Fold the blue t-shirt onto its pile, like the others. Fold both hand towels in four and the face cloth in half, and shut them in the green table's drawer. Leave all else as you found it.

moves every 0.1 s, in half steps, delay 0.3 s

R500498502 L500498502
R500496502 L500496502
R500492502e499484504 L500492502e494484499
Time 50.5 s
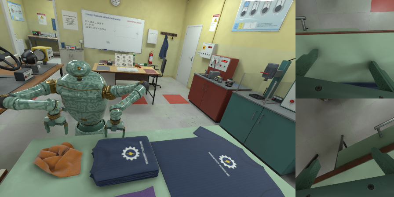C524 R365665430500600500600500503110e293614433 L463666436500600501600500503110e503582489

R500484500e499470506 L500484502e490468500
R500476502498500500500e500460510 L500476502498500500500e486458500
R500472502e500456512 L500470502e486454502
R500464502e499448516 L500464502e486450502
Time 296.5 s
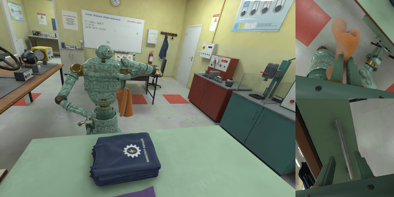C524 R408688449525539411490592537041e327642508 L462599504504599486430493429008e517563553

R501502494
R504504489
R505506483
R506508479500500500496
R508508477
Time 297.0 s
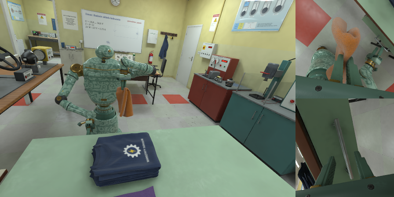C524 R408688448525539412489592538041e328642508 L462599504504599486430493429008e517563553

R508510477
R505508481
R504504487
R501502494
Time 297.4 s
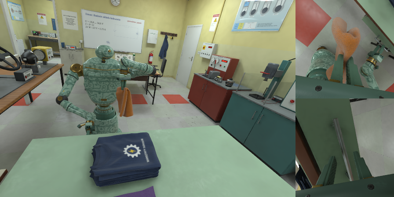C524 R409690444525539411489592538037e331642507 L462599504504599486430493429008e517563553

hold
hold
hold
R500498500500500500495
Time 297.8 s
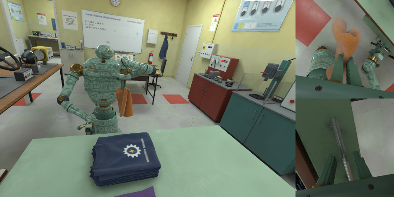C524 R410692441525539411489592538037e333641506 L462599504504599486430493429008e517563553

hold
R500498500500500500495
hold
R500498502500500500495
hold
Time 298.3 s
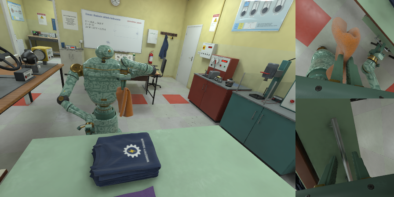C524 R410692441525539412489592538032e333641506 L462599504504599486430493429008e517563553

R498498500500500500495
hold
R500498500498500500495
R500500502
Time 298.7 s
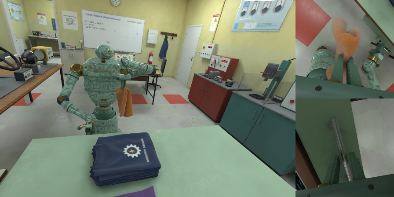C524 R410692441525539412489592538022e333641506 L462599504504599486430493429008e517563553

R500498502500500500497
hold
R500496500500500500497
hold
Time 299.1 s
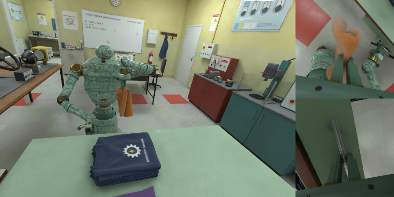C524 R410692441525539411489592537012e333642506 L462599504504599486430493429008e517563553

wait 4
R499496506
R496496513
R494496525
R490496533
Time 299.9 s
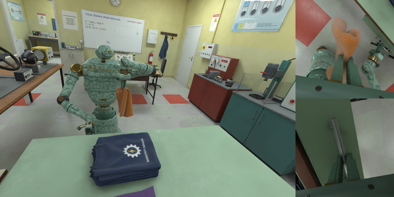C524 R410692441525539412488592538010e333641506 L462599504504599486430493429008e517563553

R490496535e485506507
R492498533
R493498527
R494498521
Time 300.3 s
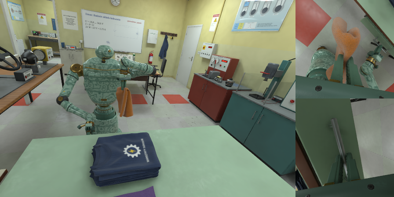C524 R409692445525539412489592538010e331643508 L462599504504599487430493429008e517563553

hold
R499498506
hold
hold
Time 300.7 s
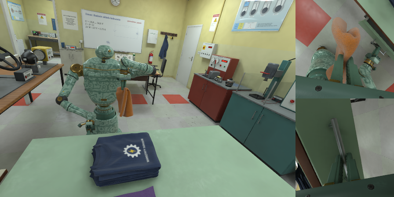C524 R408692450525539411489592538010e328644509 L462599504504599486430493429008e517563553

R497498516
R493498527
R489498543
R487498551
R485498554e478510521
R484498556e481510519
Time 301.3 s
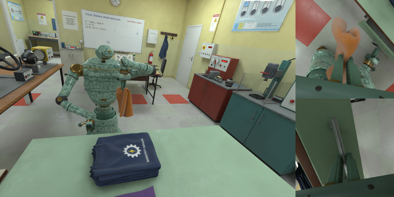C524 R407692452525539411489592538010e327644510 L462600504504599487430493429008e517563553

R486498556
R487498555
R487498555
R486498556
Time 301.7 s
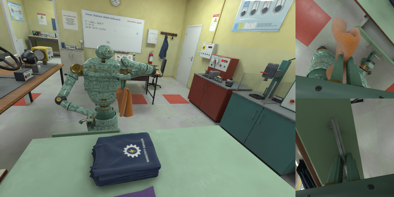C524 R404692463525539411489592538010e322647514 L462599504504599487430493429008e517563553

R486500556
R486500556e486510524
R486500556e486508522
R486500556
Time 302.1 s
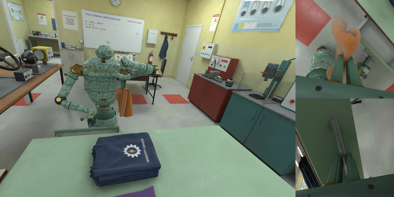C524 R401692474525539411489592538010e318650520 L462599504504599487430493429008e517563553

R486500556
R486500556
R488500557
R488500557
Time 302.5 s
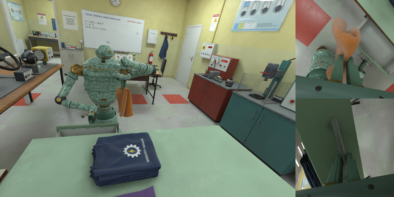C524 R397691484525539411489592537010e315651525 L462599504504599487430493429008e517563553

R488500559e489508527
R488500557
R490500547
R494500535
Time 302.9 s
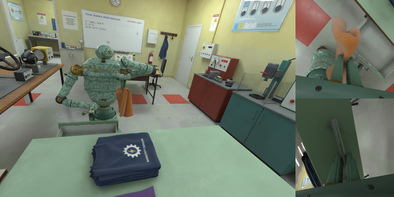C524 R394691495525539411489592537010e312654532 L462599504504599487430493429008e517563553

R498500522
hold
hold
hold
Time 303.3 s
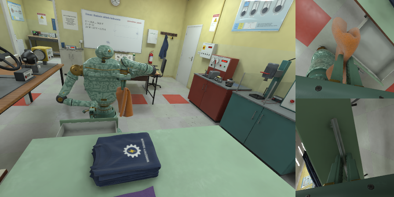C524 R392691504525539411489592537010e310655536 L462599504504599487430493429008e517563553

hold
R502500511
R499502516
R498500524
R495500530
R495500532
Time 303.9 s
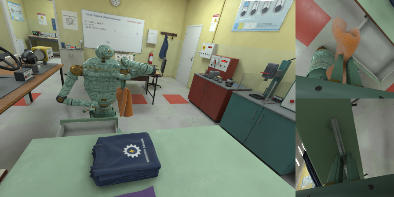C524 R391691505525539411489592537010e310655537 L462599504504599487430493429008e517563553

R495500530
R495500530
R493500529
R493500531e496502510
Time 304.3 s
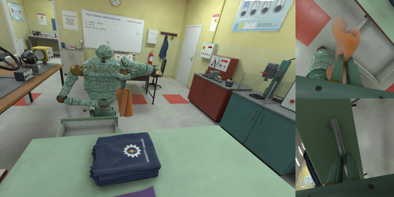C524 R390691510525539411489592537010e309656540 L462599504504599487430493429008e517563553

R493500529
R493500529
R493500527
R494500525
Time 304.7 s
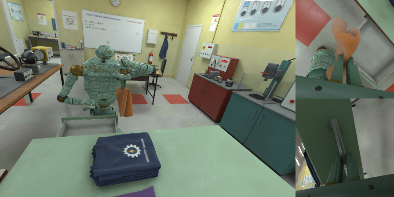C524 R388691515525539411489592537010e308656543 L462599504504599486430493429008e517563553

R495500519
hold
hold
hold
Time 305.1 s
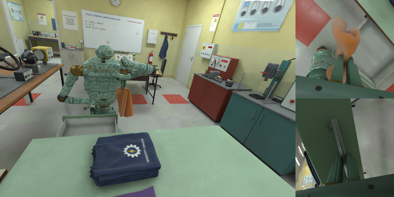C524 R387691519525539411489592537010e307656545 L462599504504599486430493429008e517563553

hold
hold
hold
R499500504500500498527
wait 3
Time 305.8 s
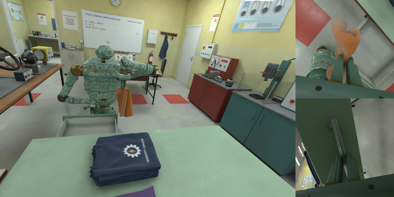C524 R387691520525539411489592537010e307656546 L462599504504599486430493429008e517563553

hold
hold
hold
hold
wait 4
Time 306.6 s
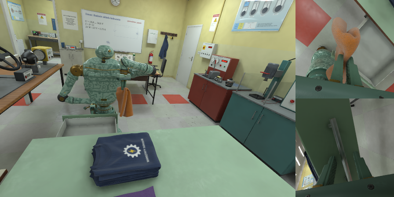C524 R387691521525539411490592537037e306656546 L462599504504599486430493429008e517563553

hold
hold
R487496506500492500500 L496500501500500500500
R474494510500484500503 L490500500500502500500
R463490512500478500500 L476502496500506500500
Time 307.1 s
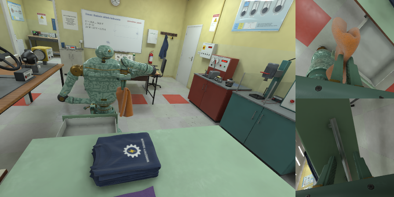C524 R387691521525539411490592537037e306656546 L462599504504599486430493429008e517563553

R461488516500478500500 L463504494502510502500
R465488514500480500500 L443506488501512504500
R471488513500484500500 L428506484501512506500
R474488510500488500500 L414506479499514508500
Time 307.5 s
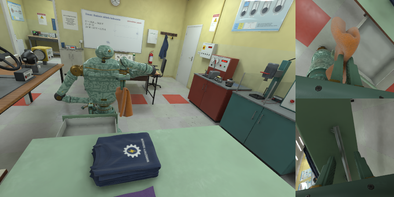C524 R382690523534539414486592537040e299651542 L460600503503599486429493430008e515563551

R474488508498488500500 L408508478498514510500
R469490503498490500500e473464481 L410508479498514510500
R462490499500492500500 L414508479498514510500
R452490494500494500500 L414506479498514510500
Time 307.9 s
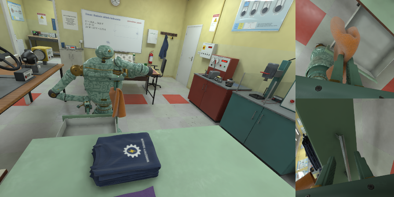C524 R375688525544540419482592535040e291644538 L446601500499599488423491437008e507564542

R447490491500496500500 L414506479498514510500
R440490486500496500500 L414506479496514510500
R436492483500496500500 L414506479496514510500
R435492479498496500500 L414504479496512510500
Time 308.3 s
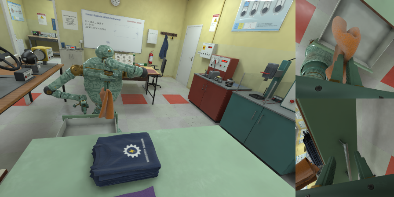C524 R367685525549539422480592534040e284635535 L427603495492599488418486445008e495566532

R433490476498496500500 L416506480496512510500
R431488474500496500500 L418506480496514510500
R433488474500496502500 L420506480496514510500
R438486473500496502500 L422506481496514510500
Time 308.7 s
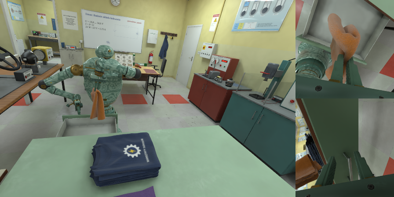C524 R354684522551539423479592533040e275621535 L409605491485598488414481452008e482568525

R442484470500496500500 L426508481496514510500
R447482467500494500500 L430510482496510511500
R453478466502492502500 L432510482496508511500
R456470462503490505500 L434512481496508511500
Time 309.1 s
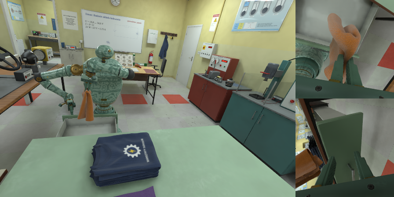C524 R341681516553539425477592532040e268606537 L392606487478597489411475461008e469570521

R457464454503490505500 L436512481494508513500
R458458448504490503500 L438514481494506513500
R461454445504488503500e496436536 L442514484494506513500
R462450439503488505500 L444516484494506513500
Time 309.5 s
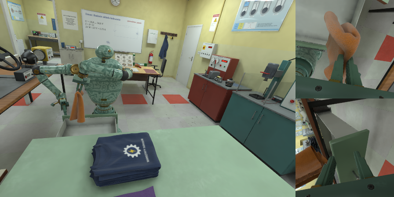C524 R330677508557541429474591532040e265591542 L377609483471595490411469467008e457574519

R466448437503490505500 L448516483496506513500
R472454449504492503500 L458514487496504511500
R480466462504494501500 L469508491496504510500
R491482480 L485504495
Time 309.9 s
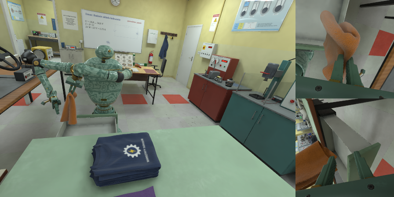C524 R322667497561545435469590532040e264577549 L365613479462592488413460472008e448578519

L496500497
R502498500498500500500
hold
hold
